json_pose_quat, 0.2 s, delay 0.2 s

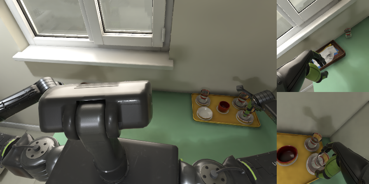R 546 -547 73, 4 5 -100, 79 -61 0, 67, tips 15 6 124, 24 88 125, 6 88 125, -10 41 64, -21 40 58. L 409 316 181, 2 -12 -99, -100 5 -2, 21, tips 15 -29 124, 23 -65 126, 7 -65 125, -10 -40 66, -21 -39 60. Base. Camera -108 -97 819, 68 16 -71, 17 -98 -5
{"right": {"position": [0.546, -0.547, 0.073], "rotation": [0.015, -0.898, -0.439, -0.029], "gripper": 0.067, "thumb": [0.015, 0.006, 0.124], "index": [0.024, 0.088, 0.125], "middle": [0.006, 0.088, 0.125], "ring": [-0.010, 0.041, 0.064], "little": [-0.021, 0.040, 0.058]}, "left": {"position": [0.409, 0.316, 0.181], "rotation": [0.037, 0.686, -0.725, 0.050], "gripper": 0.021, "thumb": [0.015, -0.029, 0.124], "index": [0.023, -0.065, 0.126], "middle": [0.007, -0.065, 0.125], "ring": [-0.010, -0.040, 0.066], "little": [-0.021, -0.039, 0.060]}, "base": [0.000, 0.000, 0.000]}

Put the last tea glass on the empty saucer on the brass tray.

{"right": {"position": [0.546, -0.547, 0.079], "middle": [0.007, 0.088, 0.125], "ring": [-0.010, 0.040, 0.066]}, "left": {"thumb": [0.015, -0.028, 0.124], "middle": [0.007, -0.065, 0.126], "little": [-0.021, -0.039, 0.059]}}
